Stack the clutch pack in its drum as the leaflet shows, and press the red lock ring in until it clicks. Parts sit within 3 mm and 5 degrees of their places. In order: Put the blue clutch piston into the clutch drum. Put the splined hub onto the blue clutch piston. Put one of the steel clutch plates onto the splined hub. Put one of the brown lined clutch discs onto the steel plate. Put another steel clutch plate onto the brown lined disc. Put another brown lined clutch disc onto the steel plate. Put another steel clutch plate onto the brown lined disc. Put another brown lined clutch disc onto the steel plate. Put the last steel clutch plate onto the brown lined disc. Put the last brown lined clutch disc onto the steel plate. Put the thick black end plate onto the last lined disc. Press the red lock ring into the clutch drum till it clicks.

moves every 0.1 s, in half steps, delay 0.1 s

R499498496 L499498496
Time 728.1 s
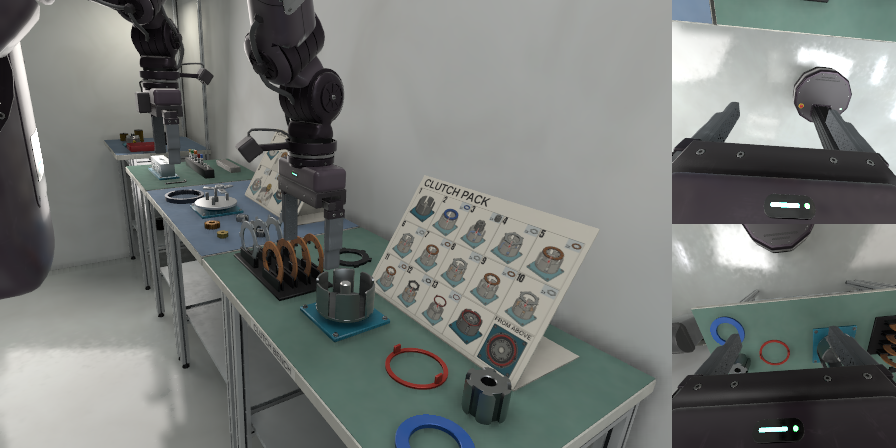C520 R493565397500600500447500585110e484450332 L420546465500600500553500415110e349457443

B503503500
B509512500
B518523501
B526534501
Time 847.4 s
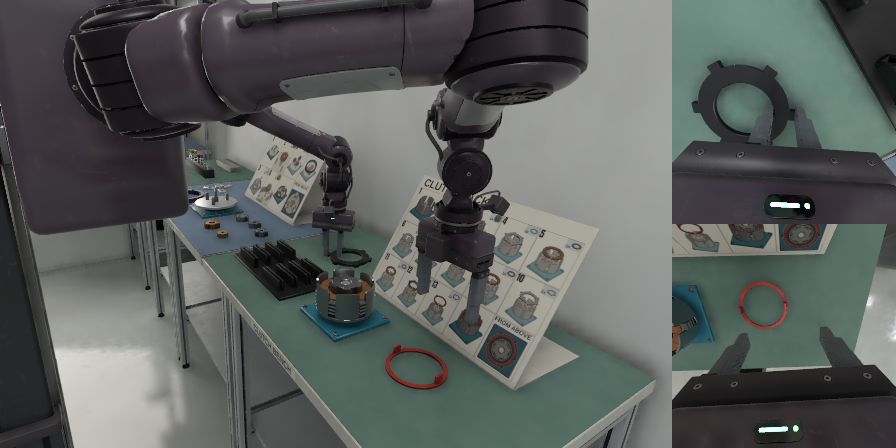C520 R547588402500600500557500418088e530494334 L503625533500600500403500524026e442520505

L497490497
L496480495
L497462482499506498500
L496446466499512498500
L495434443500520500500
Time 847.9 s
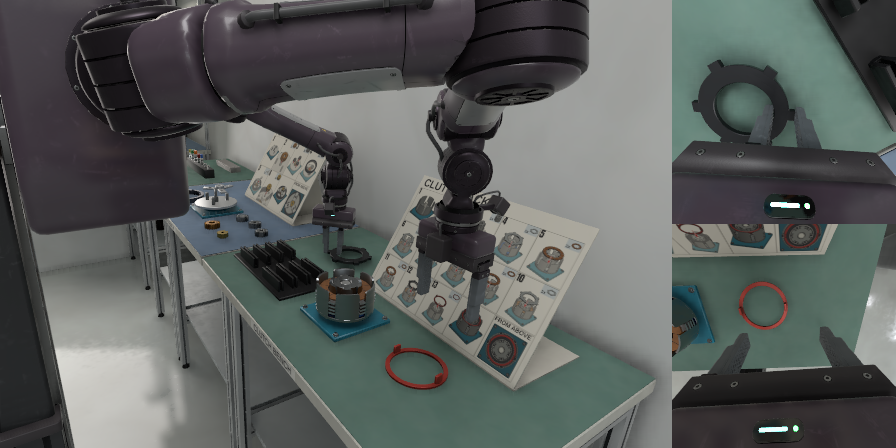C520 R547588402500600500557500418088e530494334 L504621531500600500403500526026e440517508

L497428421499526498500
L499428404499530498500
L498432396498534501500
L499442392498536501500
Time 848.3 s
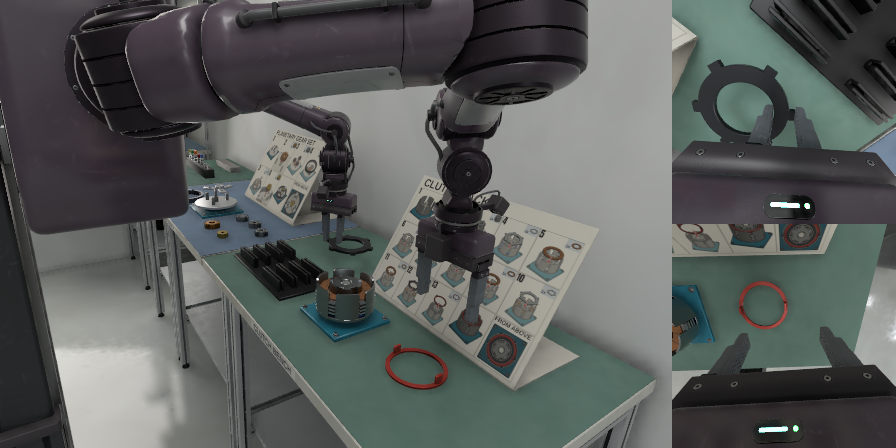C520 R547588402500600500557500418088e530494334 L503607515500600501410500544026e434508513

L500456389500534500500e520464490
L499474384498534499500e532462480
L497486380498536499500
L497496384500534500500
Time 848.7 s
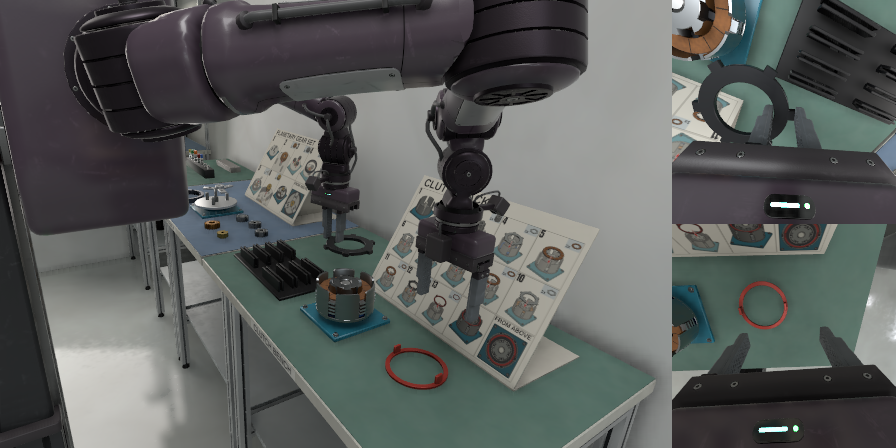C520 R547588402500600500557500418088e530494334 L503598491500600500425500566026e437500511

L497500392500530500500
L499504413498524499500
L498506438498518499500
L497506468
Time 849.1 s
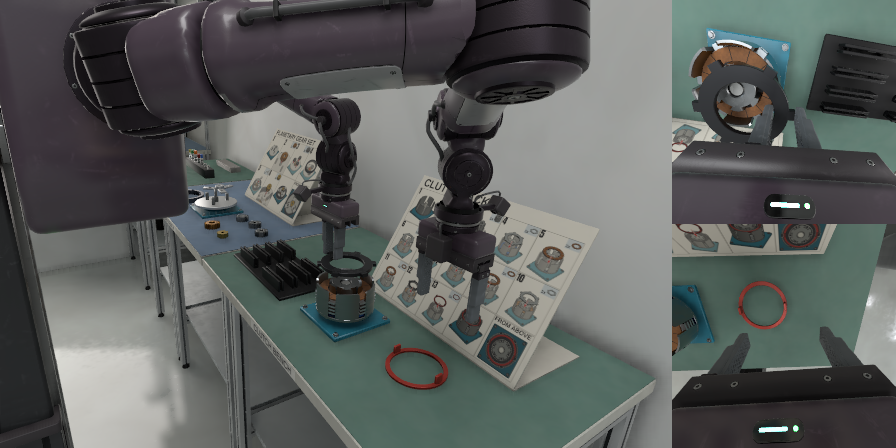C520 R547588402500600500557500418088e530494334 L503598467500600501443499582026e446500505

L497504489498504499500
hold
L496498501
hold
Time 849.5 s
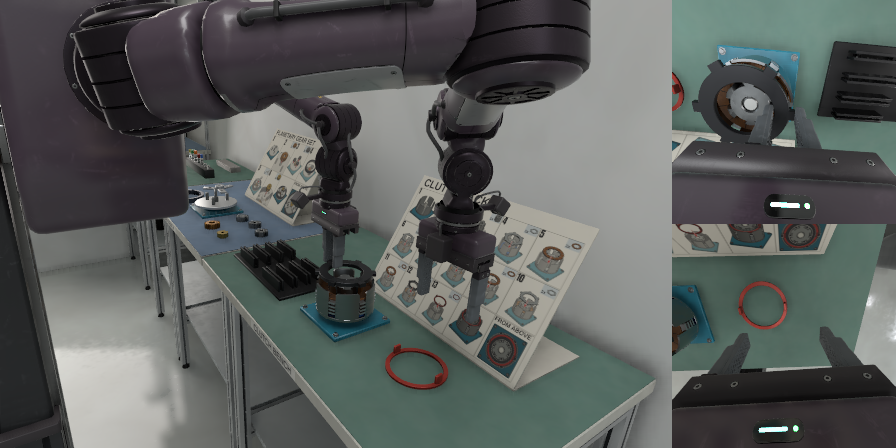C520 R547588402500600500557500418088e530494334 L503600463500600500447500585026e448502503

hold
hold
hold
L498496501
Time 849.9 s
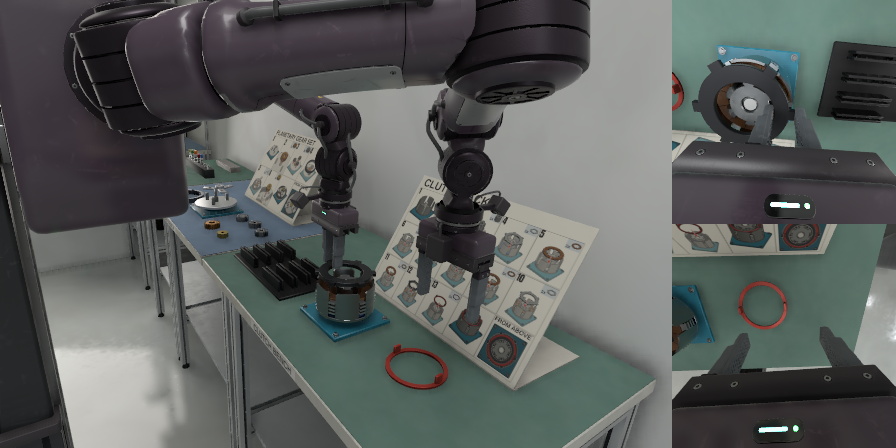C520 R547588402500600500557500418088e530494334 L503600463500600500447500585026e448502503

L499496502
hold
hold
hold
L496502501498498499500
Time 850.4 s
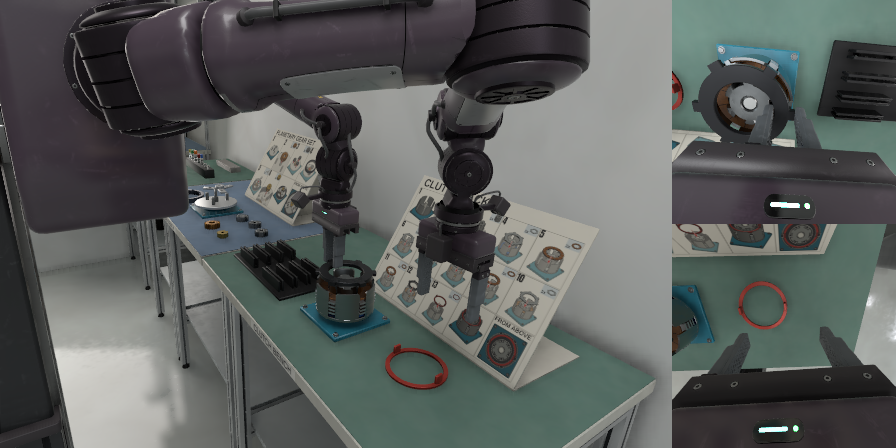C520 R547588402500600500557500418088e530494334 L503600463500600500447500585026e448502503

L496508501
L496514499497498497500
L498516499
L496514501
